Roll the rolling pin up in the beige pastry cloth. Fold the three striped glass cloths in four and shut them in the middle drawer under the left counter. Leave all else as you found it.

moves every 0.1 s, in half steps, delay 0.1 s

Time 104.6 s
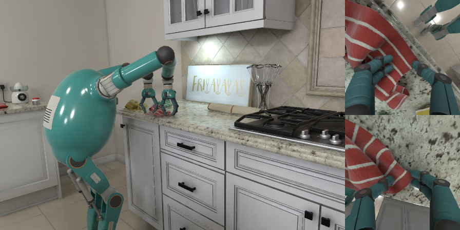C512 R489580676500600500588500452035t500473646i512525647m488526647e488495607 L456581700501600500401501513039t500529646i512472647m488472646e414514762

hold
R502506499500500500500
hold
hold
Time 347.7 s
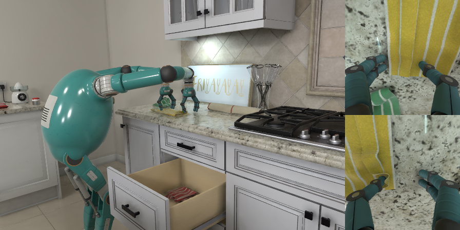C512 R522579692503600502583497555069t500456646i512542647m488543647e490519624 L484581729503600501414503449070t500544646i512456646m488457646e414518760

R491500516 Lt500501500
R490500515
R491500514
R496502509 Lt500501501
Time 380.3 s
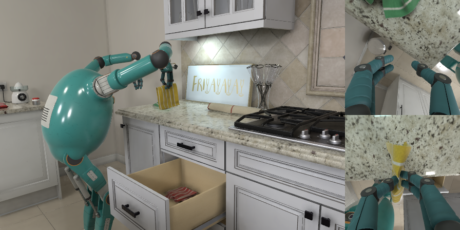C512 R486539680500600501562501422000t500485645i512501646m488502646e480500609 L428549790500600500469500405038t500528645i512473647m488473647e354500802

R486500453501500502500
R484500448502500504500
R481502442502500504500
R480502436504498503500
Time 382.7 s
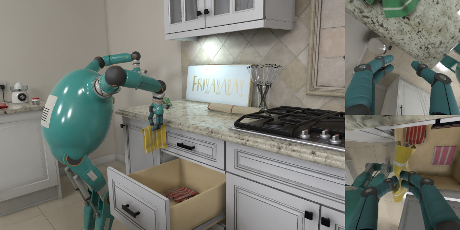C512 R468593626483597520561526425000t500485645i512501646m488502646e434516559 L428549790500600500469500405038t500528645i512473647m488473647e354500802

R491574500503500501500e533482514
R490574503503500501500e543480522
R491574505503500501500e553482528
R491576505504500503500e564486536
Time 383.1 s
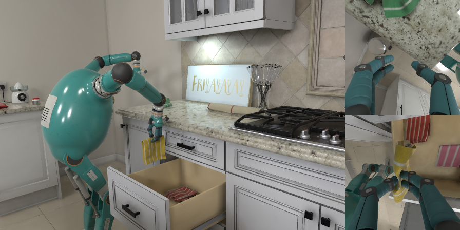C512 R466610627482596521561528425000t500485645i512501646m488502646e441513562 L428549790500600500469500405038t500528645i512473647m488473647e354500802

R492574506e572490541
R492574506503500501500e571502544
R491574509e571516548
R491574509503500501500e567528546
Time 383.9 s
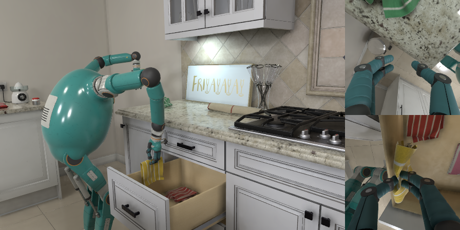C512 R464641629481595523560530426000t500485645i512501646m488502646e470520581 L428549790500600500469500405038t500528645i512473647m488473647e354500802

R493560508
R493554508
R495546507503502501500e512542514
R494542506
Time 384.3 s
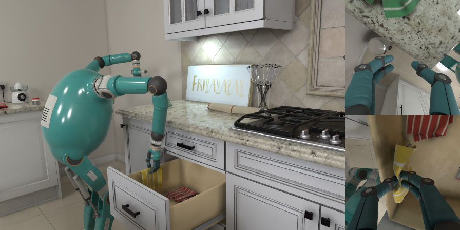C512 R462656631480595523560530426000t500485645i512501646m488502646e477531588 L428549790500600500469500405038t500528645i512473647m488473647e354500802

R496536505
R498528505
R499520503
R498514501
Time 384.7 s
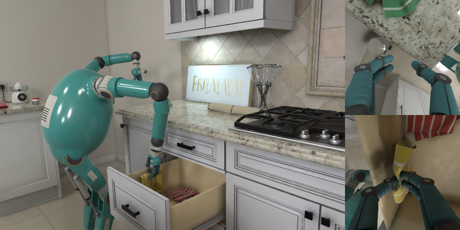C512 R462663632480595524560531426000t500485645i512501646m488502646e479539591 L428549790500600500469500405038t500528645i512473647m488473647e354500802

hold
R500502500
hold
hold
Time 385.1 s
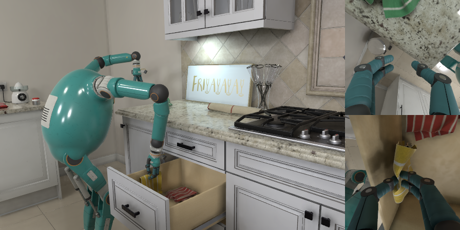C512 R462664632480595524560531426000t500485645i512501646m488502646e479541591 L428549790500600500469500405038t500528645i512473647m488473647e354500802

hold
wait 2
R500504500
R500508500
R501514502
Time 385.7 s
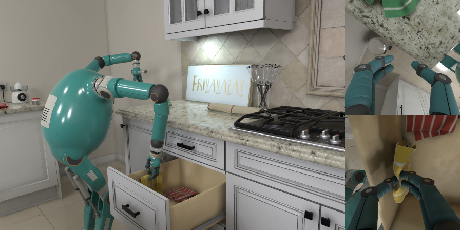C512 R462665632480595524560531426000t500485645i512501646m488502646e479541591 L428549790500600500469500405038t500528645i512473647m488473647e354500802

R501518502
R502522499
R503524496501500502500
R503522492502500504500
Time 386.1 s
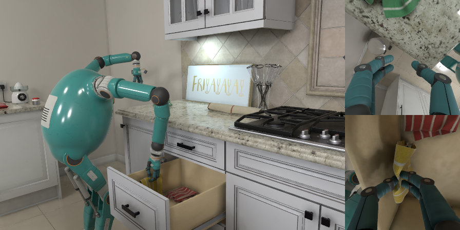C512 R462668632481595524560531426000t500485645i512501646m488502646e479544593 L428549790500600500469500405038t500528645i512473647m488473647e354500802

R514518488e508508519
R518518483502500499500e486516478
R517518477e471522454
R519514472
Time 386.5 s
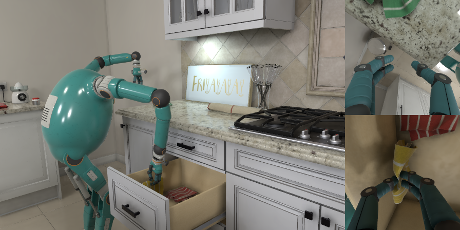C512 R465674629479595525560532427000t500485645i512501646m488502646e480547595 L428549790500600500469500405038t500528645i512473647m488473647e354500802

R524510474
R524512472
R524512472
R524512472
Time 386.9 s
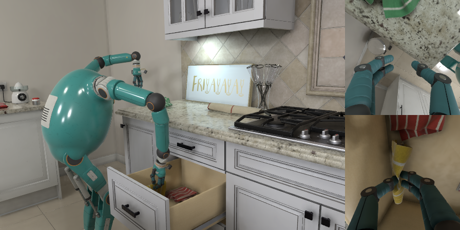C512 R470676623479595525560532427000t500485645i512501646m488502646e474551587 L428549790500600500469500405038t500528645i512473647m488473647e354500802

R523516474
R522520477499502498500
R520524478
R521524480
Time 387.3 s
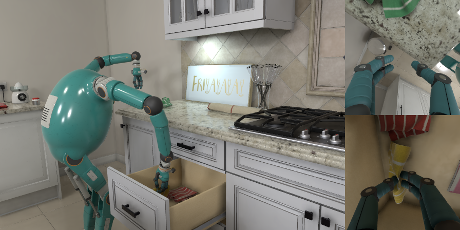C512 R475680618480595525560532427000t500485645i512501646m488502646e471554584 L428549790500600500469500405038t500528645i512473647m488473647e354500802

R519526481497500499500
R518526479
R519526481498500496500
R518526479496500497500
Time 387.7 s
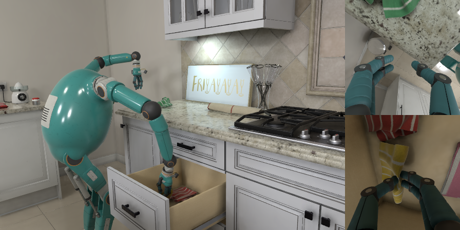C512 R479685613481595524560531426000t500485645i512501646m488502646e469560583 L428549790500600500469500405038t500528645i512473647m488473647e354500802

R519526481
R519526481496500497500
R517526482
R519526481498500496500
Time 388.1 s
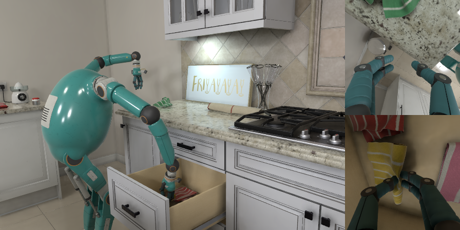C512 R483691609482596522561528426000t500485645i512501646m488502646e467566585 L428549790500600500469500405038t500528645i512473647m488473647e354500802

R517526482
R515522485497500499500
R513518486
R512514489
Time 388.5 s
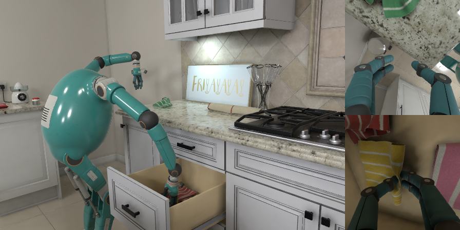C512 R487696606483596520561527426000t500485645i512501646m488502646e465573586 L428549790500600500469500405038t500528645i512473647m488473647e354500802

R507512492499502498500
R506508494
hold
hold
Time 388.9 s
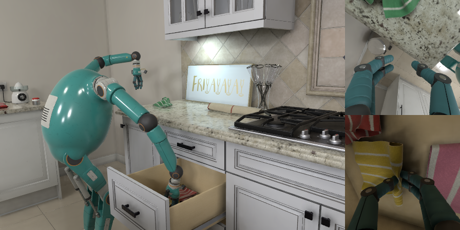C512 R489698604484597520561526425000t500485645i512501646m488502646e464576588 L428549790500600500469500405038t500528645i512473647m488473647e354500802

hold
R503498496
R504498495t500515493i500493495m500492495
R503498494t500503498i500507499m500506499
R504498495t500494500i500519501m500517500
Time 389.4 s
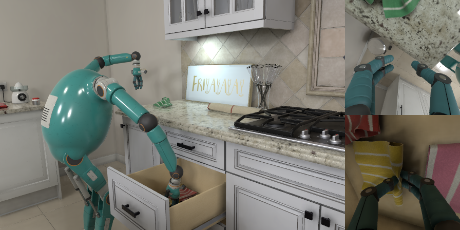C512 R489698604484597520561526425000t500485645i512501646m488502646e464576588 L428549790500600500469500405038t500528645i512473647m488473647e354500802

R506498494t500491501i500520501m500519501
R504496495497498499500i500517501m500516501
R502496495t500496501i500508501m500507501
R503496496i500502500m500502500
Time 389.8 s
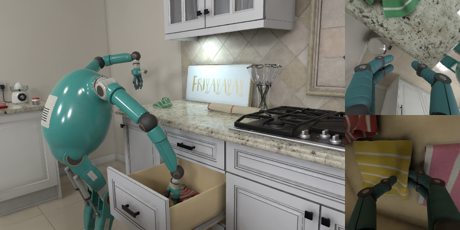C512 R490697602484597519561525425024t500478645i512520646m488520646e464576588 L428549790500600500469500405038t500528645i512473647m488473647e354500802

R503496496
R503494496499500498500i500499500
hold
hold
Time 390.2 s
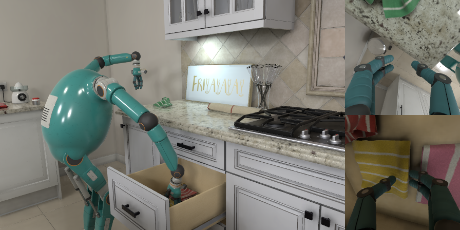C512 R491696601485597519562524425027t500477646i512522646m488522647e464574587 L428549790500600500469500405038t500528645i512473647m488473647e354500802

hold
R502490499
R504478498
R505466497497500499500
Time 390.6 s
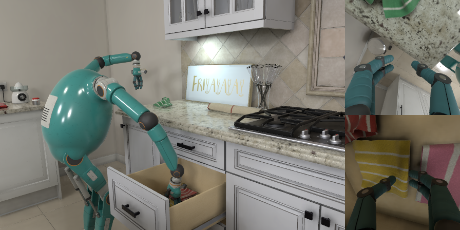C512 R491696601485597519562524425027t500477646i512522647m488522647e465573586 L428549790500600500469500405038t500528645i512473647m488473647e354500802

R502460499
R499456503500500500500
R496456505503500501500
R490456507504500503500
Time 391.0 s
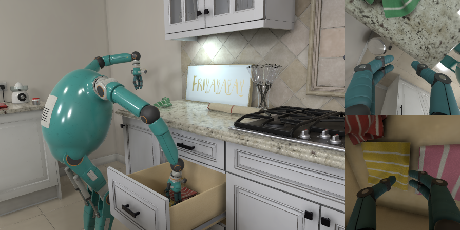C512 R491687601485597517562523425027t500477646i512522647m488522647e467564583 L428549790500600500469500405038t500528645i512473647m488473647e354500802

R485458510504500503500
R479460516504500503500
R475462518504500503500e509458495
R479470516504500503500
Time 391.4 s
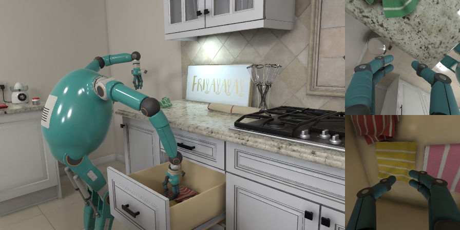C512 R488679603484597519561525425027t500477646i512522647m488522646e468554580 L428549790500600500469500405038t500528645i512473647m488473647e354500802

R484480513
R490490507
R497496504
hold
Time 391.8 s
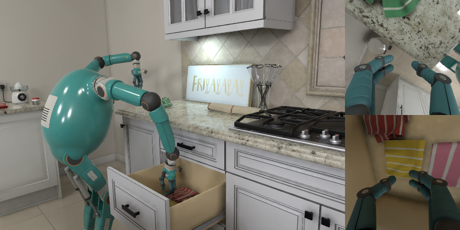C512 R484673606483596521561527425027t500477646i512522647m488522646e469549579 L428549790500600500469500405038t500528645i512473647m488473647e354500802

hold
R497496504t500492500i500508500m500508500 L500500500500498500500t500506500i500494500m500494500
R497488506 L503500501
R493480508t500493500 L503500501500496500500
R492472511501500502500 L504502500500494500500
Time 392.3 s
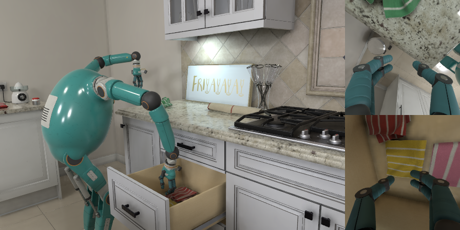C512 R483672607483596521561527425037t500472646i512526647m488527647e470547579 L428549790500600500470500405045t500532645i512469647m488469647e354500802

R488466515 L505502502500494500500
R487458518i500501500m500501500 L505504502500494500500
R484452522 L507504501500492500500
R481444524501498502500 L510504502500490500500
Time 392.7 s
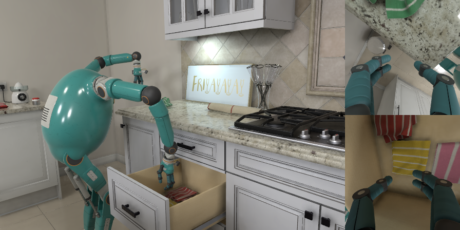C512 R481666609482596522560528425043t500469646i512529647m488529647e470540579 L429549790500600500474500403049t500534645i512467647m488467647e355500802

R479436525 L511504503503490501500
R477432526 L511504503503490501500
R475426529 L510504502500488500500
R474424532 L513506502500486500500
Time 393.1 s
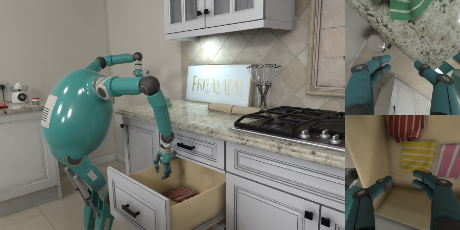C512 R476651615482596522561528426043t500469646i512530647m488530647e468528577 L432551791499600501482501402049t500534645i512467647m488467647e358500801

R472424533 L513508502503486501500
R470422534 L513508502503488501500
R475422529 L513506502502488499500
R480422522 L513508502500488500500
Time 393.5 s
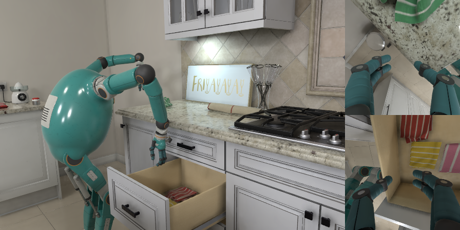C512 R470636621482596522560529426043t500469646i512530647m488530647e464515576 L434552791499600502491502400049t500534645i512467647m488467647e360501801

R487420514500498500500 L514508501500488500500
R497418506 L514508501501486502500
R503416501499500498500 L513508502503486501500
R504416500497500499500e443450490 L513510502502488499500
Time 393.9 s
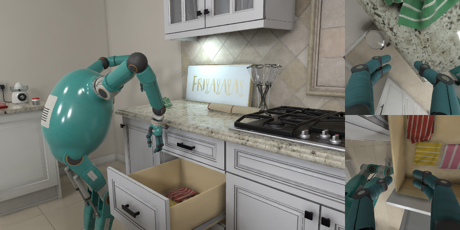C512 R467616626482596522561528426043t500469646i512530647m488530647e455501575 L437554792498600502502502400049t500534645i512467647m488467647e364501800

R505414502497500499500 L513510502502488499500
R508414503497500499500 L514510501501488502500
R508416503497498499500 L514508501501488502500
R510416506499494498500 L514510501502486499500
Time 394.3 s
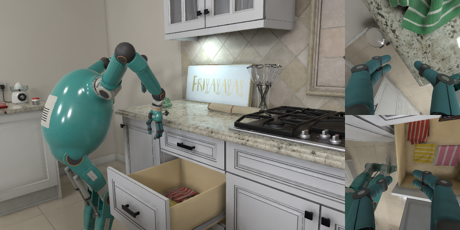C512 R467597626484597520561526425043t500469646i512530647m488530647e442490573 L440556792497600503511504401049t500534645i512467647m488467647e367502799

R510414511501488497500 L514510501502488499500
R509408518503480496500e476494497 L514510501500488500500e514496493
R509408525504476495500e476504488 L515510503500486500500
R510410531504478495500 L515510503502486499500
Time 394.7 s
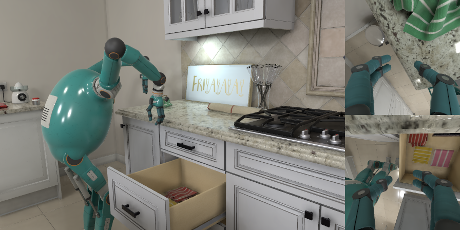C512 R469578629484597519568525431043t500469646i512530647m488530647e432486572 L443558792497600504521504402049t500534645i512467647m488467647e370502798

R509422534505478497500 L514516501503488501500
R511434537507476496500 L515510503502488499500
R512452536508474494500 L515514503502488499500
R512464535510474493500 L517514502502488499500
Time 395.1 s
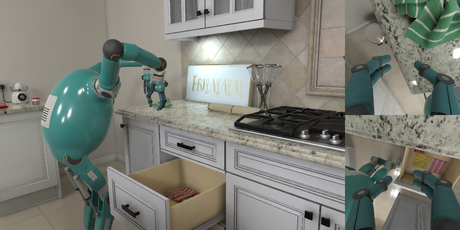C512 R470562635484597520579524444043t500469646i512530647m488530647e432488570 L446560793497600505529505404049t500534645i512467647m488467647e373503797

R512470535512472493500 L516514501501488502500
R514472535513472491500 L516516501501486502500
R514474535511472492500 L516516501502486499500
R515476537511472492500 L517516502502488499500
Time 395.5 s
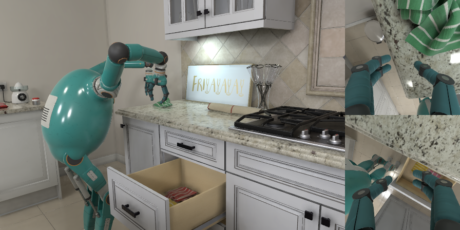C512 R473553643486596524590523463043t500469646i512530647m488530647e437492570 L450563793496600505538506408049t500534645i512467647m488467647e377505795

R516478539514472493500 L517516502502488499500
R517480541514472493500 L517518502502488499500
R517484541513472491500 L517518502502488499500
R517488541511474492500 L515518503502488499500
